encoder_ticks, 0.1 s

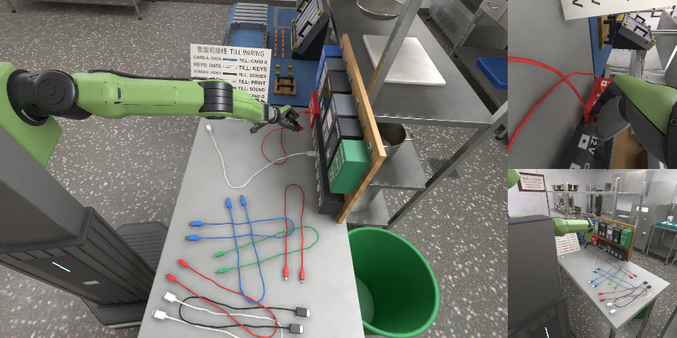R joints -48 86 66 -27 62, 284 -824 887, -25 -77 -59, 96 -29 -4, 2, tips 16 35 124, 16 58 126, 7 45 63, -10 44 55. Torso joints 701. Base. Camera -476 -532 1628, 60 -9 -79, -12 -99 2
1498,3032,2793,1736,2754,2,16,35,124,16,58,126,7,45,63,-10,44,55,701,0,0,2048

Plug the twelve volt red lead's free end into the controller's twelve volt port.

1526,3006,2760,1785,2692,0,16,45,121,17,47,122,7,45,63,-10,43,56,701,0,0,2048
